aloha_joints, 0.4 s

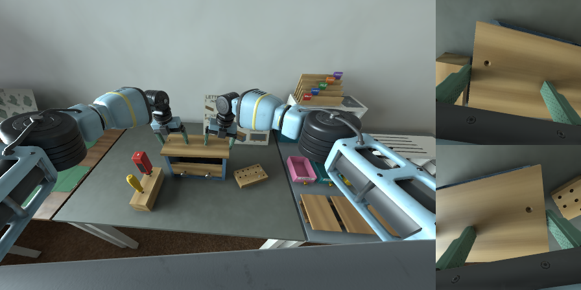R joints 99 6 -98 50 100 -74 49, 596 -31 961, 1 17 -98, -12 -98 -17, 102. L joints 102 16 -106 46 -71 76 -159, 620 169 962, -3 -13 -99, -10 -99 13, 102. Torso joints 496. Base. Head -3 45. Camera 122 -4 1424, 71 -4 -70, -5 -100 0
[1.781, 0.281, -1.850, 0.807, -1.246, 1.330, -2.768, 0.93, 1.723, 0.102, -1.708, 0.866, 1.738, -1.292, 0.859, 0.93, 0.496, 0.000, 0.000, 0.000, -0.052, 0.778]

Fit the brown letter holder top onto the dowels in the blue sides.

[1.762, 0.271, -1.833, 0.795, -1.229, 1.311, -2.782, 0.91, 1.708, 0.090, -1.698, 0.850, 1.741, -1.270, 0.846, 0.91, 0.496, 0.000, 0.000, 0.000, -0.052, 0.778]
